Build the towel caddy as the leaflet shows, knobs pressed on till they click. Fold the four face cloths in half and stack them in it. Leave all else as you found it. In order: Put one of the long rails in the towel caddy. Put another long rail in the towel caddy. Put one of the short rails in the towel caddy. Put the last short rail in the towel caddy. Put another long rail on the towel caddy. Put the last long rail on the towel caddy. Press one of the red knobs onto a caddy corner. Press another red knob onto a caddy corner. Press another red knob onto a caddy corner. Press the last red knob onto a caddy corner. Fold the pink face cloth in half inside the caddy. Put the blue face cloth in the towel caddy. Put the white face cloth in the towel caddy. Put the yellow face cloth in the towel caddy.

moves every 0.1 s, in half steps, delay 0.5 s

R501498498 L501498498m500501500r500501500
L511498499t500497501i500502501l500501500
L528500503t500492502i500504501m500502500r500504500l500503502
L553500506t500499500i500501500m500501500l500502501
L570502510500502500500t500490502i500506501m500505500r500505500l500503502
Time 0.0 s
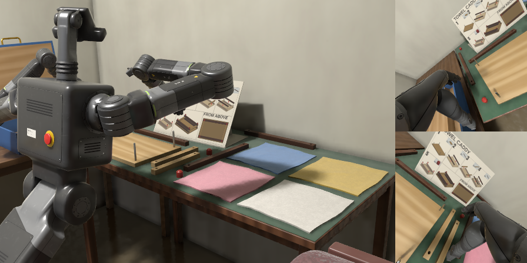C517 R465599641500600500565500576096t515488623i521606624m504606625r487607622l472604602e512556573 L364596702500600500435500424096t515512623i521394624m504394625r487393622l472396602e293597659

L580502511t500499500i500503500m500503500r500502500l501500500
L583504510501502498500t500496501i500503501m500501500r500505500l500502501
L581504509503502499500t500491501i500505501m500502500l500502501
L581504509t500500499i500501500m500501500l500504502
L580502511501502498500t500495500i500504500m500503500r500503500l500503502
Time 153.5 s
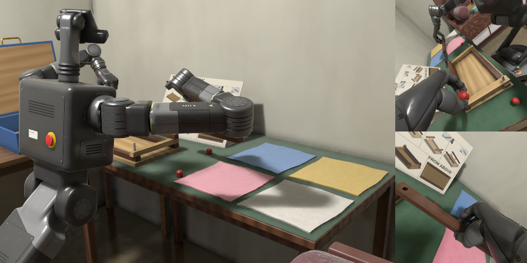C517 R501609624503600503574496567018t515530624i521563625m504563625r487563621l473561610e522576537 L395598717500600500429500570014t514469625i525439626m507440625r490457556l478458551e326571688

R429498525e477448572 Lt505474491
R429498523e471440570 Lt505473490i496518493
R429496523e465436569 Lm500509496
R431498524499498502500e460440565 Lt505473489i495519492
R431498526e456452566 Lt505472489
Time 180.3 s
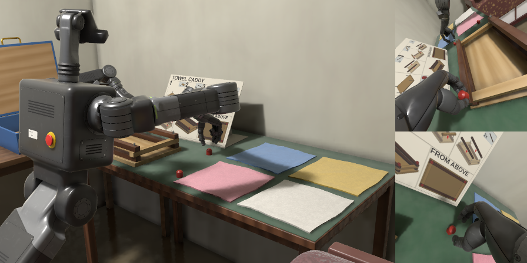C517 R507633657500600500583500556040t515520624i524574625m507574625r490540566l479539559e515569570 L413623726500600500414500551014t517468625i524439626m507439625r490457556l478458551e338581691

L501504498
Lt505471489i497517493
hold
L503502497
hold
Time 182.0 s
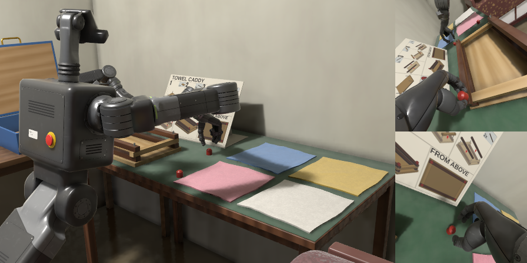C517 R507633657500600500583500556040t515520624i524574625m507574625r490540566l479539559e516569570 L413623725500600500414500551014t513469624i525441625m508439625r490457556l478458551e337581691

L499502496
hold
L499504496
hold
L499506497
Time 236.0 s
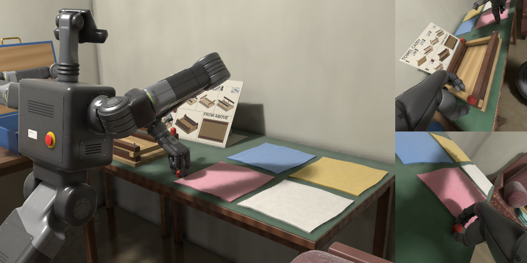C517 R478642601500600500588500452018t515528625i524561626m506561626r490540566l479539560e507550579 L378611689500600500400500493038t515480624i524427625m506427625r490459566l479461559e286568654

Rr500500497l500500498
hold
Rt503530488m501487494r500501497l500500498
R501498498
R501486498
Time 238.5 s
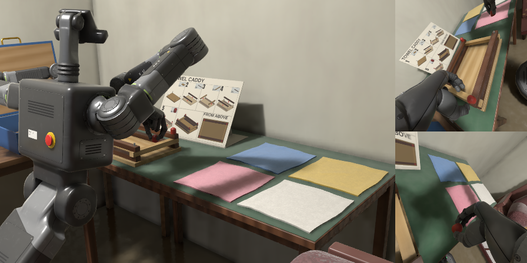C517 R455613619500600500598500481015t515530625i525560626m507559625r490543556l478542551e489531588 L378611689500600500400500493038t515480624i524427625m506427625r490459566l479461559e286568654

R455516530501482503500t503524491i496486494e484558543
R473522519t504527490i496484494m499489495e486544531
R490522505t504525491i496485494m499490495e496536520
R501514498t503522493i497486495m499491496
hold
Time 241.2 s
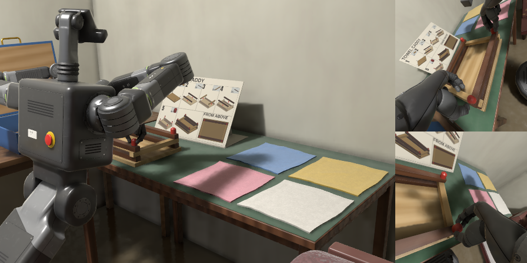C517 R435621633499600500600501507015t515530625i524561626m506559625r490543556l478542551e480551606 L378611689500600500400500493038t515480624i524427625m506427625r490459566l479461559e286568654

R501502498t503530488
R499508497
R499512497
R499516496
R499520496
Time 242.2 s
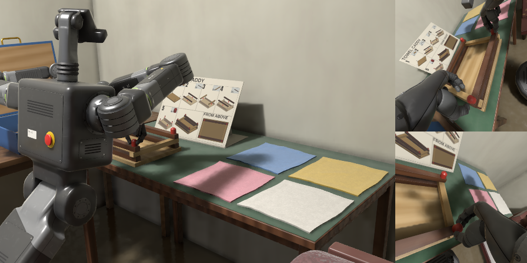C517 R435622633500600501600500507015t515530625i523560626m506559625r490543556l478542551e480552606 L378611689500600500400500493038t515480624i524427625m506427625r490459566l479461559e286568654

hold
R498516499
R498516499
R498520499
R498524499
R498524499
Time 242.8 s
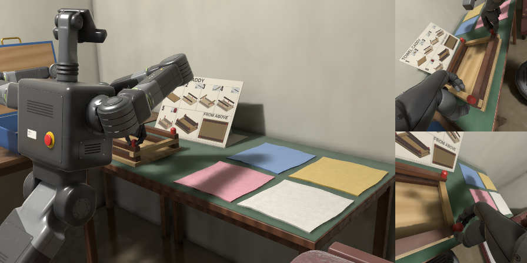C517 R435624633500600500600500507013t514531624i523560626m506558624r490543556l478542551e480553607 L378611689500600500400500493038t515480624i524427625m506427625r490459566l479461559e286568654

R498524499
hold
R498526499
hold
hold
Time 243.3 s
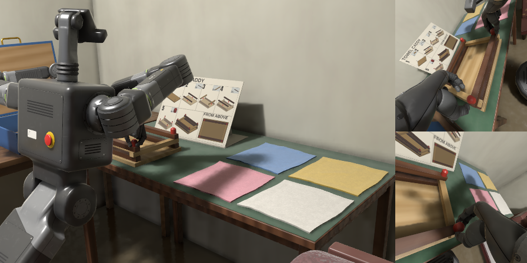C517 R435624633501600500600499507012t512531624i523560625m506556622r490543556l478542551e479553607 L378611689500600500400500493038t515480624i524427625m506427625r490459566l479461559e286568654

hold
R498520499e500522506
R498514499e500526506
R498508499e503526505
R498504499e501522504
R498504499e499516504
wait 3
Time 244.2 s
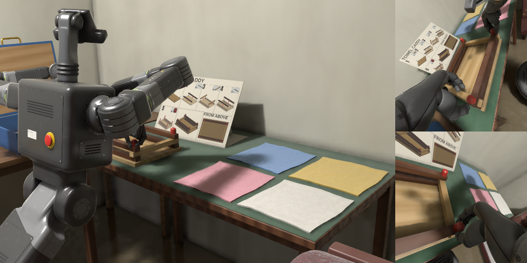C517 R435624632500600500600500507012t512531624i523560625m506556622r490543556l478542551e480555607 L378611689500600500400500493038t515480624i524427625m506427625r490459566l479461559e286568654

R498502499
R498498499
R498496499
R500494500
hold
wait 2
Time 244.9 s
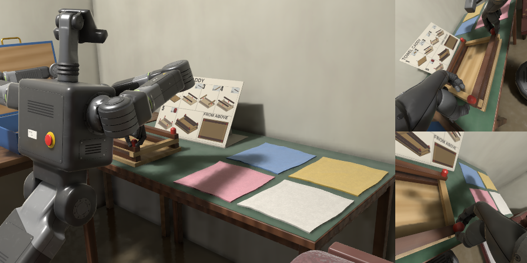C517 R435624632500600500600500507012t512531624i523560626m506556623r490543556l478542551e481557607 L378611689500600500400500493038t515480624i524427625m506427625r490459566l479461559e286568654

hold
hold
R501498498
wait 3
R501498498500500500500t503518495i499490497m500493497
Rt500503499i500498499m500499499
Rt500499500i500501500m500501500
Rt500499500i499502500m500502500
Rt500499500i499502500m500502500
Rt500498500i500502500m500502500
Rt501494500i500507500m500509501r500498502l500499502
Rt502491499i501510499m500516501r500499504l500499503
Rt502493500m500518502r500498507l501498506
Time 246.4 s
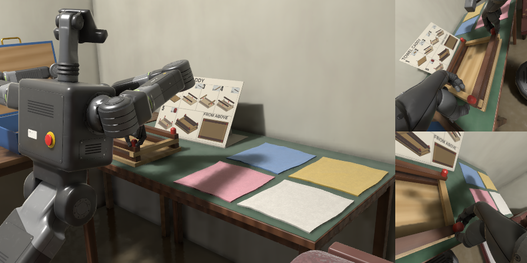C517 R435624632500600500600500507015t512530624i523562626m506557623r490543556l478542551e481557607 L378611689500600500400500493038t515480624i524427625m506427625r490459566l479461559e286568654

Rm500515501l501499504
Rt501499500i500501500m500504500r500500504
Rm500497500r500500502l500500502
R501490498m500495500r500500502
R500472500
R500454500r500500502l500500501
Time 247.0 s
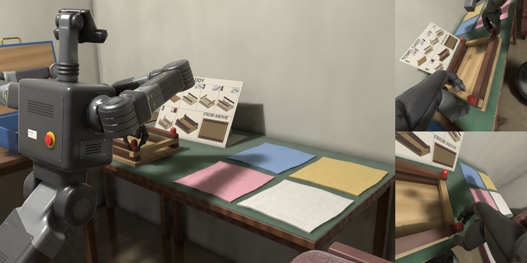C517 R435624632500600500600500508036t514521624i523572625m506572625r490542560l478540554e481557607 L378611689500600500400500493038t515480624i524427625m506427625r490459566l479461559e286568654

R501450498r500499501e493452489
R499450497r500499501l501500501e488434486
R499450497e485428481
R501456498e489444482
R501474498l500499501e493468489
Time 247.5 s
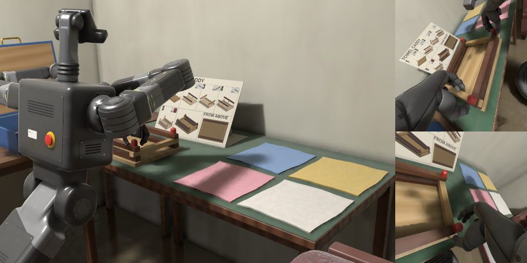C517 R435622633500600500600500508038t514520624i523573625m506574625r490541564l478540558e481556607 L378611689500600500400500493038t515480624i524427625m506427625r490459566l479461559e286568654

R501492498
hold
hold
R513494500 L512488495500498500500
R525488500502498501500i500501500 L526478492500494500500m500499500
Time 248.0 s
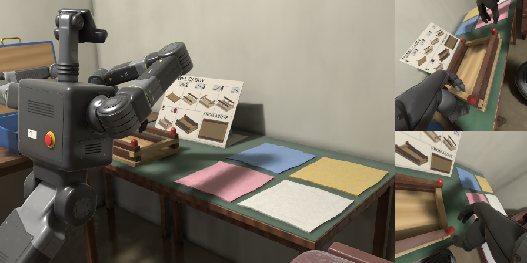C517 R435609633500600500600500507038t514520624i523573625m506574625r490540566l479540559e479541603 L378611689500600500400500493038t515480624i524427625m506427625r490459566l479461559e286568654

R540480500502496501500e524476470 L544468487500492500500
R549478499500494500500t501499500m500501500e524460459 L554462484500492500500i500499500
R553478498500492500500e522454452 L559464481500490500500
R554482496500492500500e524460451 L559468479500490500500t500501500m500499500
R555486492500492500500e530474453 L561476473500492500500
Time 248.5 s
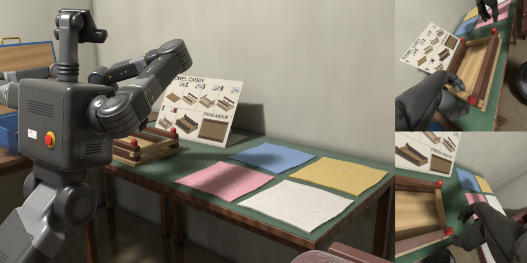C517 R435608633500600500600500508038t514520624i523573625m506574625r490540566l479539560e479540602 L378610689500600500400500492038t515480624i524427625m506427625r490459566l479461559e286568654

R556490489500490500500t500499500i500501500 L562484472500492500500i500499500
R557494487500490500500 L565490468500492500500
R557498485500490500500m500501500 L565494466500494500500m500499500
R556500484500490500500 L563494468502494501500
R554502484500488500500i500501500 L561496467502494501500t500501500
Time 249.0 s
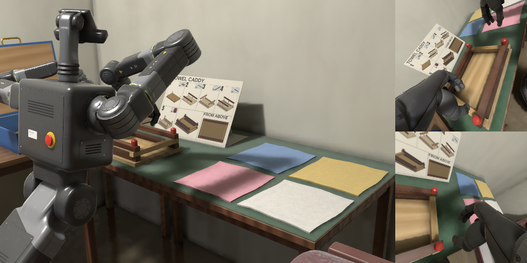C517 R447604633499600500599501513040t515519624i523574625m506574625r490540566l479539560e486532591 L391602685500600500401500484039t515480624i524426625m507426625r490459566l479461559e294572666

R556500484501488498500 L562496465500494500500
R556502484503490499500t500499500 L562496465500494500500i500499500
R554500482502490501500 L562494465500494500500e579498534
R554500482500488500500i500501500m500501500 L562496465500494500500t500501500m500499500
R554500484500488500500 L561496467501492498500
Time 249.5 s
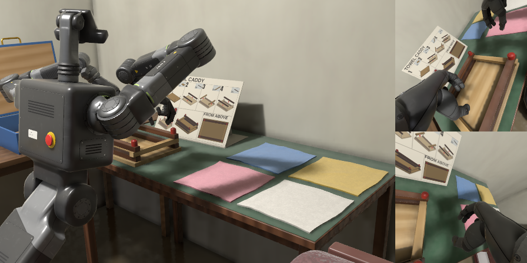C517 R462603630499600500598501522041t515519624i523575625m506575625r490540566l479539560e497532579 L408600678500600500402500478041t515481624i524425625m507425625r490459566l479461559e310575679

R554502484500490500500t500499500 L561496467501492498500
R556500484500490500500 L563496468500494500500
R556500482501488498500t500499500i500501500m500501500 L564496466502494501500t500501500i500499500
R554500484501488498500e520514439 L562496465502494501500
R554502482500490500500t500499500e515514442 L561494467500494500500m500499500
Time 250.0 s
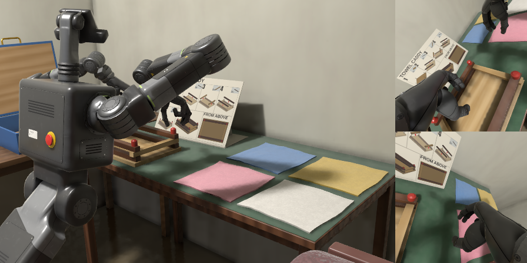C517 R476603627499600500595501532043t515518624i523576625m506576625r490540566l479539560e507535565 L424600670499600500404499473042t515482624i524424625m507424625r490459566l479461559e330576689

R552502481500490500500 L561494467500494500500
R552504477502488501500t500499500m500501500 L561496467501494498500t501501500i500499500
R547506471502486501500 L561496467501492498500e577486489
R543508465501486498500t500499500i500501500 L559498467500492500500e574484486
R538512462501486498500 L558500462500494500500
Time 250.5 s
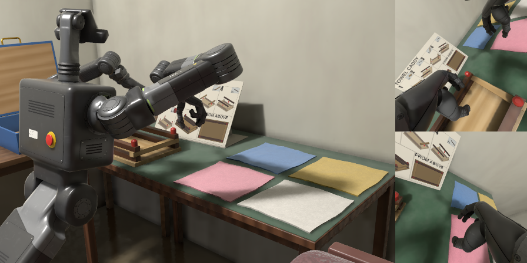C517 R490604623500600500591501541045t515517624i524577625m506577625r490540566l479539560e514540550 L440599662499600500406499467044t514483624i524424625m507424625r490459566l479461559e353576693

R534514460500486500500 L555506461501494498500t500501500m500499500
R531516457500486500500 L551512458501492498500
R529516455500486500500 L546516454501492498500i500499500
R527514454500486500500 L543520453500492500500
R527514456500486500500t500499500i500501500m500501500 L539522452500494500500t500501500m500499500
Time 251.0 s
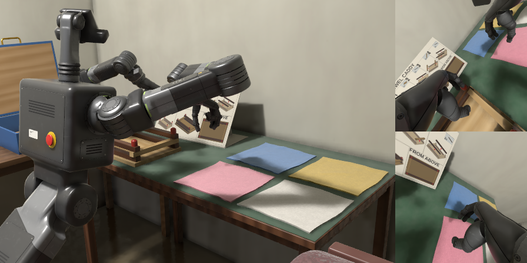C517 R504606617499600500586501551047t515516624i524577625m506578625r490540566l479539560e517547533 L456599654499600500408499461046t515484624i524423625m507423625r490459566l479461559e374573691

R527514456501486498500 L537524451500492500500
R527516454501486498500 L537524449501492498500i500499500
R527516454500486500500t500499500 L537524449501492498500e556502463
R527516454500486500500i500501500m500501500 L537526451501494498500
R529514457500486500500 L539524452500494500500
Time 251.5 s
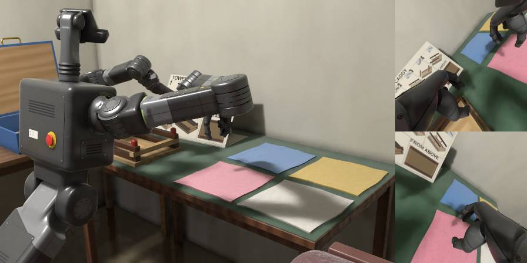C517 R512610606499600500579501562047t515516624i524578625m506578625r490540566l479539560e517556514 L470602643499600500411499455047t515484624i524422625m507422625r490459566l479461559e391573685

R529514457500486500500t500499500 L537524451500492500500t500501500m500499500
R527516456500486500500 L537524449500492500500e549498453
R527516454500486500500 L537524449501492498500i500499500e544478453
R527516456500486500500 L539524450501492498500e543462451
R526518458500488500500 L537526451499494497500t500501500e542472448
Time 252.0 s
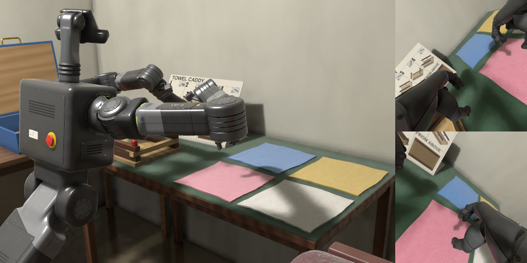C517 R520615594499600500570500571049t515515624i524579625m506579625r490540566l479539560e511567497 L480609630500600500414500449049t515485624i524421625m507421625r490459566l479461559e406575675

R527524461500490500500 L536530453498494499500
R526530464501492498500 L534534459500494500500
R522538469501494498500e477520480 L531542464
R518542476e483516486 L526548471501498498500
R513534485 L517542480
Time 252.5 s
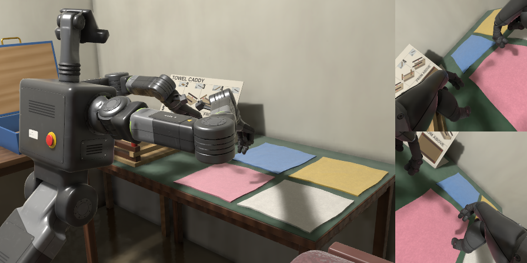C517 R528620583499600500560501580051t515514624i524580625m506580625r490540566l479539560e503576485 L491616617499600500417500444050t515486624i524420625m507420625r490459566l479461559e419572663

R507522492 L510528489e508528482
R501510496 L504512495
hold
hold
hold
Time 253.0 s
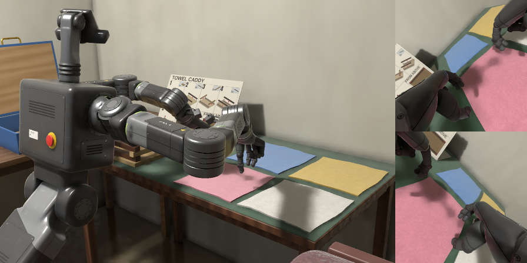C517 R535629574499600500555500584051t515514624i524580625m506580625r490540566l479539560e497581479 L500627607499600500420499440051t515486624i524420625m507420625r490459566l479461559e427575651

hold
L496498501
R495496503 L495498503
L495498503
L495498503
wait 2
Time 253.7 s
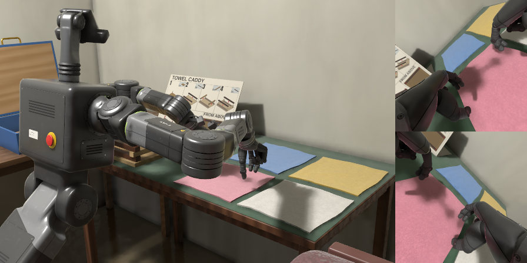C517 R536632573500600500555500583051t515514624i524580625m506580625r490540566l479539560e496581479 L502631605500600500420500440051t515486624i524420625m507420625r490459566l479461559e428578649

hold
R497502501 L498504499
R497508501 L498510499
R498514499 L497518501
R498518499 L497522501e499526496
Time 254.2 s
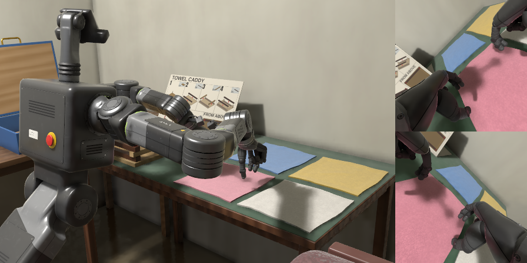C517 R536632573500600500555500583051t515514624i524580625m506580625r490540566l479539560e496581479 L501631605500600500420500440051t515486624i524420625m507420625r490459566l479461559e427578650

R498520499 L497524501e499534496
R497520501e503490503 L497524501e499534496
R497520501 L497524501e497532495
R497520501 L497522501e496534494
R498514499 L497516501e497528495
R496510499 L498512499e497522495
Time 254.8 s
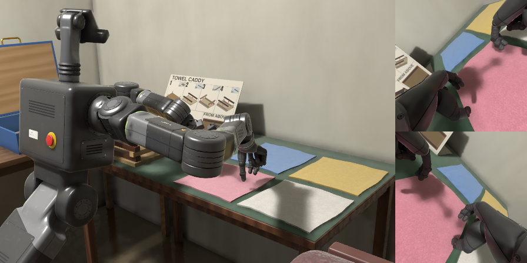C517 R536635573500600500555500583051t515514624i524580625m506580625r490540566l479539560e497581479 L501634606500600500420500440051t515486624i524420625m507420625r490459566l479461559e427581650

L498504499e499512496
hold
hold
R497498501 L497500501
R498502499 L497502501
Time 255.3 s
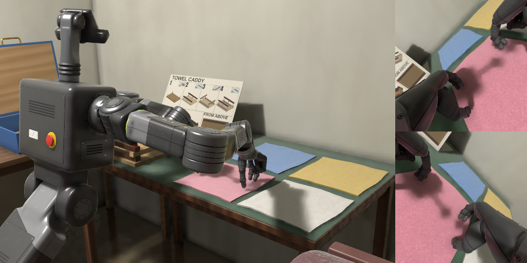C517 R536641573500600500555500584051t515514624i524580625m506580625r490540566l479539560e498579480 L501641606500600500420500440051t515486624i524420625m507420625r490459566l479461559e426590649

R498504499 L498504499
R498504499 L498504499
R497504501 L498504499
R498504499 L498506499
R498504499 L498506499
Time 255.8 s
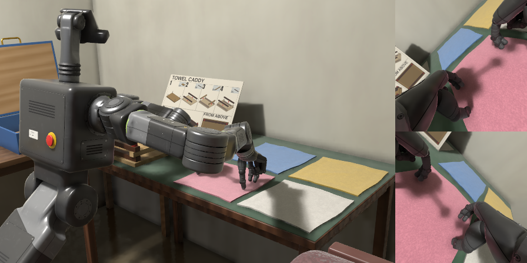C517 R536642573500600500555500583051t515514624i524580625m506580625r490540566l479539560e498579480 L501642606500600500420500440051t515486624i524420625m507420625r490459566l479461559e426591649

R498504499m501501501
Rt501500501i500501501 Lt500500501m500499501
R498504499
R498506499
Ri500502500 Lt501501500i500499500m500499500
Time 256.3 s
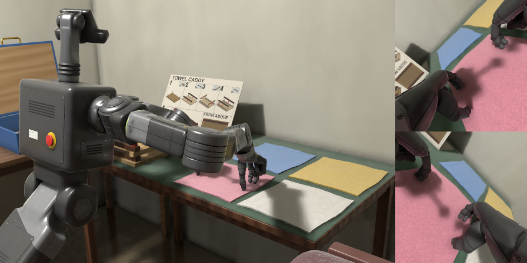C517 R536643573500600500555500584051t515514624i524579625m506580625r490540566l479539560e498579480 L501643606500600500420500440051t515487624i524420625m507420625r490459566l479461559e426592649

Rt501499500m500502500 Lt501501500
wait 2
R498504499t501503500i500499500m500499500 Lt501498500i500501500m500501500
Rt501508499i500496500m500496500r500501498l500501498 Lt501493499i500503500m500503500r500500499l500500499
Rt501510499i500495500m500495500r500500497l501500497 Lt501488499i500506500m500505499r500500497l500500497
Rl501501497 L497504501t501487498m500506499l501500497
Rt501511498i499492499m500493499r500500497l501501497 Lt501483497i499509499m500509498r500500497
Rt500507499i500494499m500495499r500500497 Lt501488498i500508499m500507499r500500497l501499498
Rt500506499i500494499m500495499r500500497l500500498 Li500508499m500506499l500500498
R496504499t500501500m500497500r500500497l500500498 Lt500499501m500503501r500500497l500500498
Rt500502500i500496500m500497500l500500498 Lt500502501r500499497l500500498
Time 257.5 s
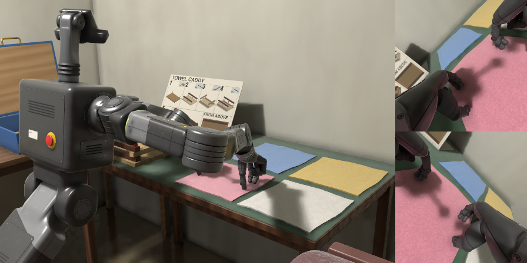C517 R536643573500600501555500584043t515519624i524577626m506577625r490540564l479539558e498579480 L501643606500600500420500440044t515481624i523422625m506422625r490459564l479461558e426592649

Rt500501500r500501498l500501498 L496504499t500503501i500503500l500499498
R497506497t500506499i499495499m500496499 Li500503500m500502500r500499498
Rt500509498i499493499m500494499r499501499l500501499 Lt499504501m500501500
R497504497497500501500t501514496i499490498m500492498r499501499l500501499 Lt500499500i499504500m500503500r500499500
Rt501512497m499493499 L496506499t500497500i499505500m500504500r500499500l500499500
